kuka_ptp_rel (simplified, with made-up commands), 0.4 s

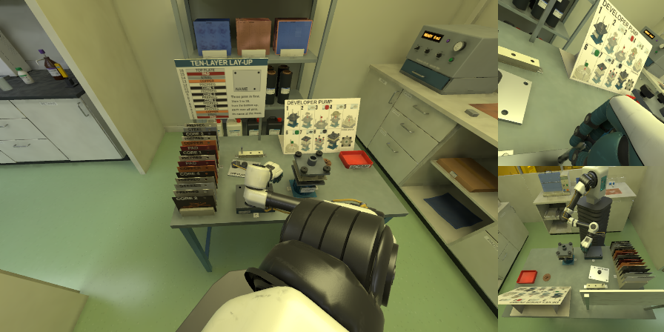R joints -23 45 117 -7 -97 100, 285 -516 102, 3 -19 -98, 11 -97 20, 0, tips 15 39 124, 22 54 125, 4 52 125, -13 48 122, -27 51 109. Torso joints 442. Base. Head -52 46. Camera 40 -69 706, 43 -54 -72, -78 -62 0

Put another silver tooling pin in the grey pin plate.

PTP_REL {A1 0.91, A2 -2.91, A3 -2.28, A4 -2.50, A5 1.87, A6 -1.58}
SET_index({index_x 0.5, index_y -1.3, index_z 0.1})
